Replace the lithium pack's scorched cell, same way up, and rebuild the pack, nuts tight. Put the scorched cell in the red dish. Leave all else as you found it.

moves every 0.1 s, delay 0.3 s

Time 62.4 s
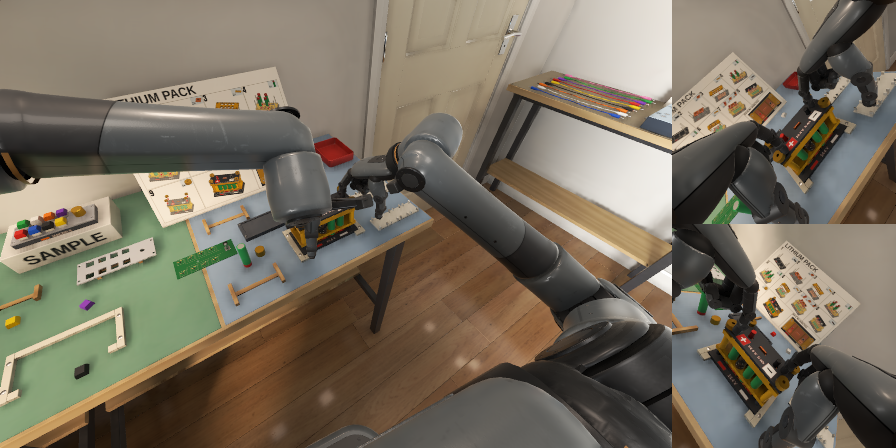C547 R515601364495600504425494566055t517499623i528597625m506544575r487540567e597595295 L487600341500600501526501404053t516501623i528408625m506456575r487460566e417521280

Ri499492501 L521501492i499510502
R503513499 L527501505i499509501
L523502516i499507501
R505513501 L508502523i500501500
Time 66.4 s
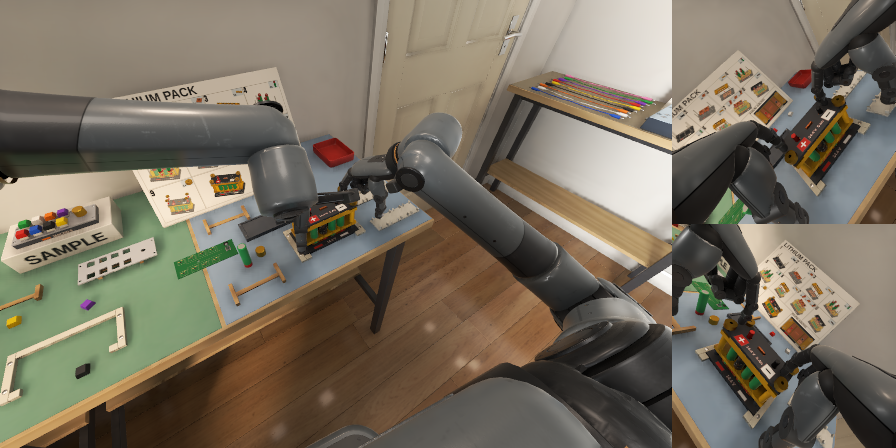C546 R515601365495600504426494567053t517499623i528593625m506544575r487540567e597595295 L483599343499600501528502404053t516501624i528407625m506456575r487460566e415521279

L478501503
L477502491
L489502482
L504502480i499507501
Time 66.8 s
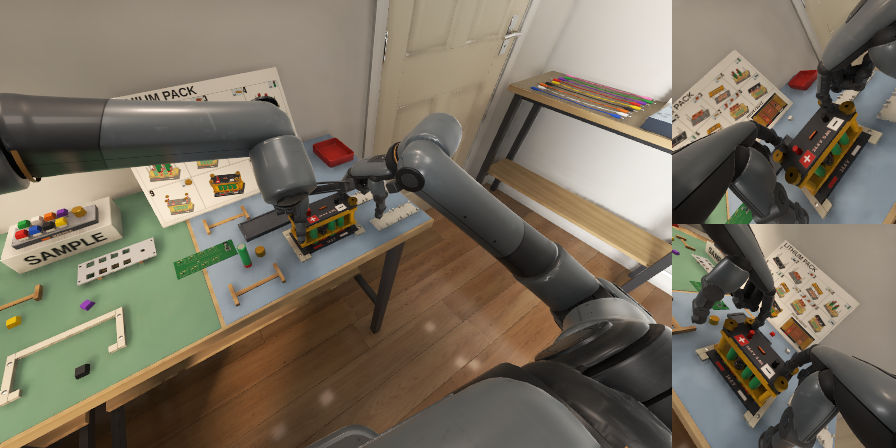C547 R515601364495600504426494566053t517499623i528594625m506544575r487540567e597595295 L481600351499600501527501404053t516501624i528407625m506456575r487460566e416524280

L518501488i499507501
L525500499i499506501
L522501512i500502500
R502513500i500495500 L509501520i500499500
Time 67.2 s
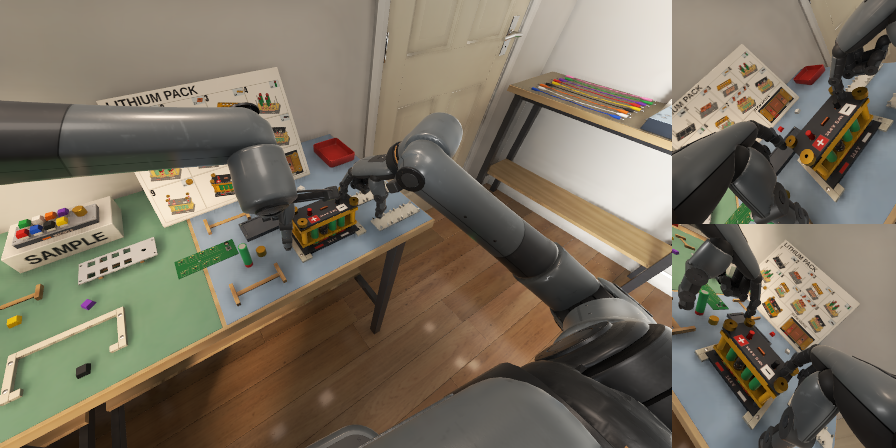C546 R515601365496600504426494567052t517499623i528592625m506544575r487540567e598595295 L476600345499600502528502404055t516501624i528404625m506456575r487460566e412522277

R501513500 L493501519i500498500
L483501514i500497500
L479502503
Ri499492501 L478502491
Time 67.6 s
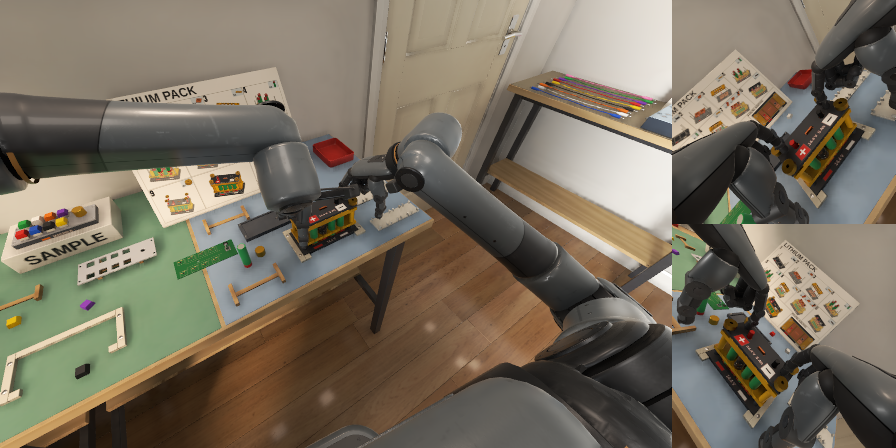C547 R515601364495600504426494567053t517499623i528594625m506544575r487540567e597595295 L483600348499600501528502404052t516501624i528410625m506456575r487460566e417523280

L489502482
R501512501i499492501 L503502479i499507501
R502513500 L517502487i499509501
R503513500 L525501498i499509501
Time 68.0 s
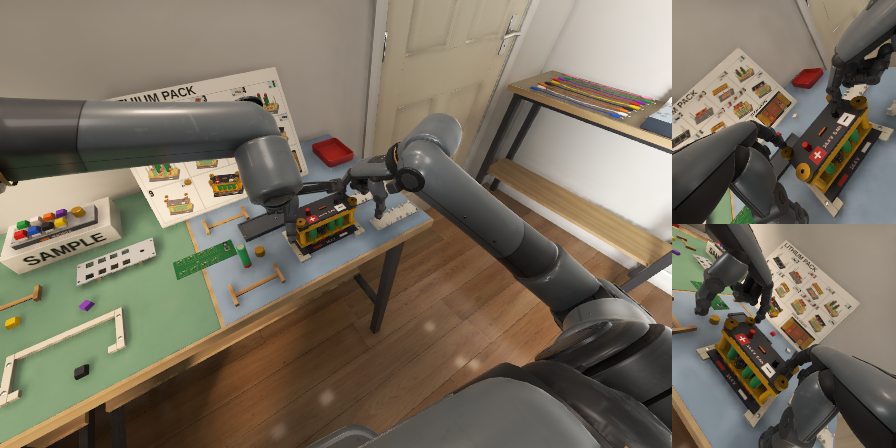C547 R515602364495600504425494566053t517499623i528594624m506544575r487540567e597595294 L476600349499600502528502404056t516501623i528401624m506456575r487460566e412523277

Ri500495501 L525502510i499508501
R504513500 L517503521
L498502522i500498500
Ri499492502 L483501514i500496500
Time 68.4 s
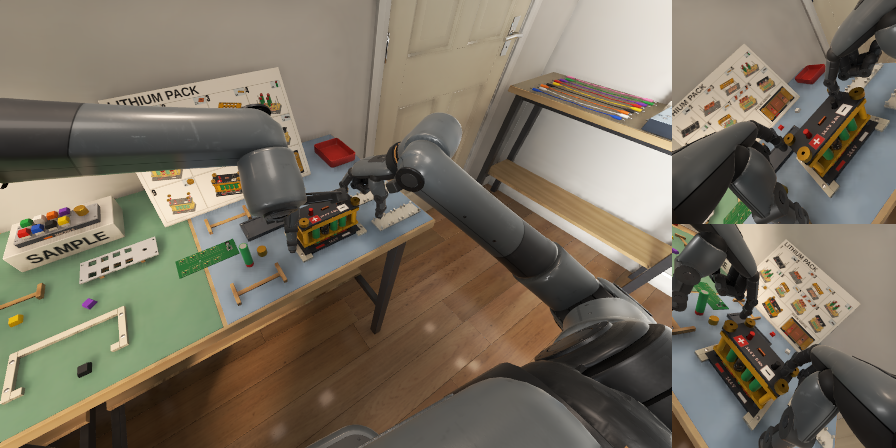C546 R516601365496600504426494567052t517499623i528591625m506544575r487540567e598595295 L480600344499600502530502405052t516501624i528409625m506456575r487460566e415522278

R501512501 L477501502i500495499
L476502491i500496499
R500512501i499489501 L488502481
L502502479i499507501
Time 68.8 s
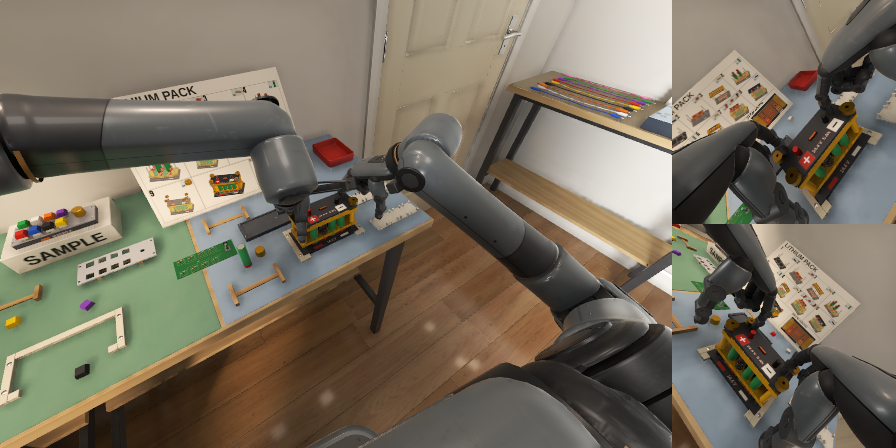C547 R515602364495600504425494566054t517499623i528595625m506544575r487540567e597595295 L481600351500600501527502404052t516501623i527410625m506456575r487460566e416524280

Ri499491501 L516501487i499509502
L525501498i499510502
R503514499 L526501510i499508502
R505514500i500495500 L520503520i500502500
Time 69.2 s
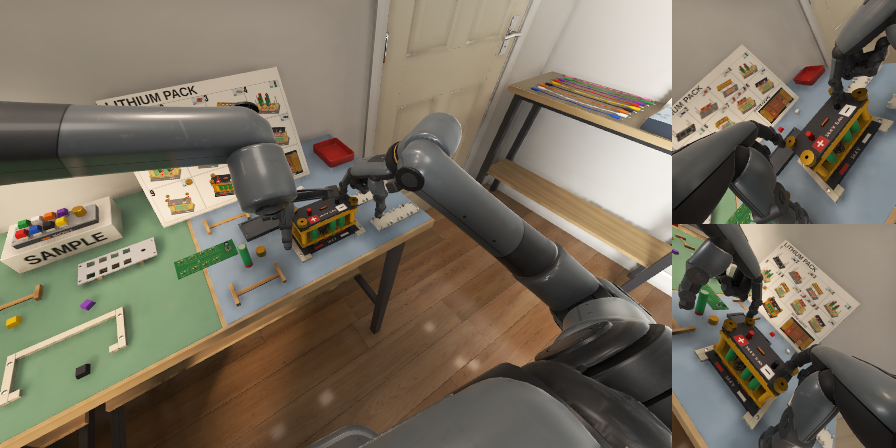C547 R515601365496600504426494567052t517499623i528592625m506544575r487540567e598595295 L476600345499600502529502404057t516501623i528400623m506456575r487460566e411522276

L500503522i500499500
R502513501 L484502515i500497500
R500512500 L477501502i500496500
L476501490i500495499
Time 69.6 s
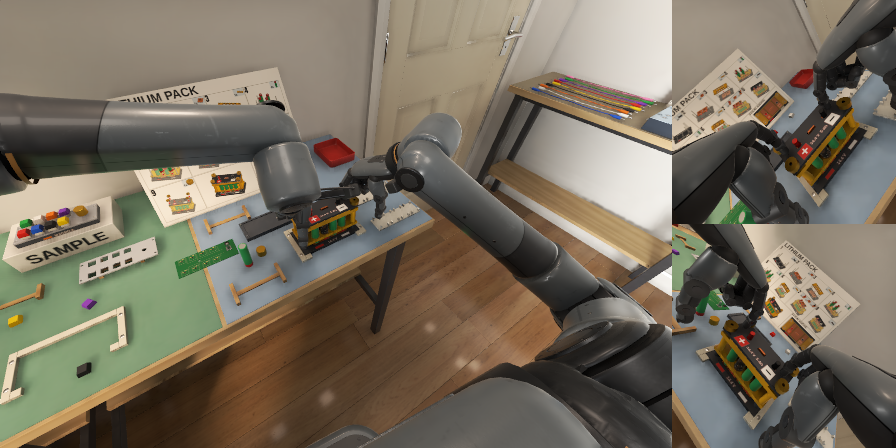C546 R515601364495600504426494567053t517499623i528594625m506544575r487540567e597595295 L483600348499600502529502404050t516501624i527412626m506456575r487460566e417523281

R500512500i499490501 L487502481
Ri499490501 L502501479i499506501
R501513499 L516500487i499508501
L525500498i499508501
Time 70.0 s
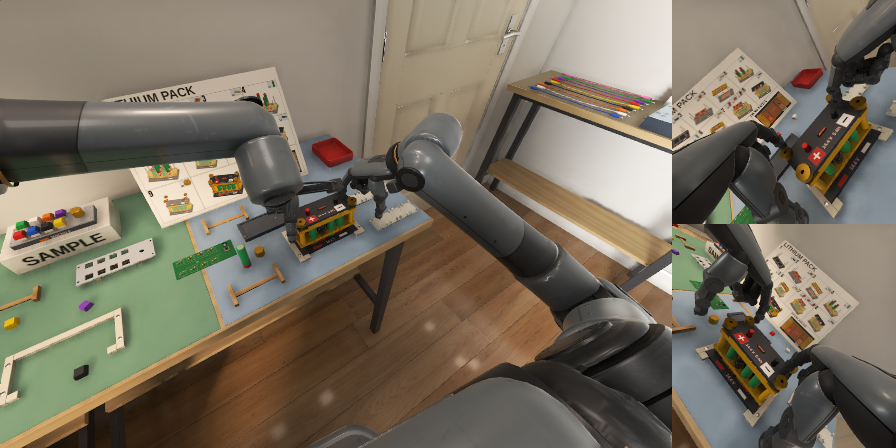C547 R515601364495600504425494566053t517499623i528594625m506544575r487540567e597595294 L476600349499600502527502404056t516501623i528401624m506456575r487460566e412524277

R502513499 L526501510i499508501
R505514500i500495501 L519502521
L499502522i500497500
L483502514i500495500
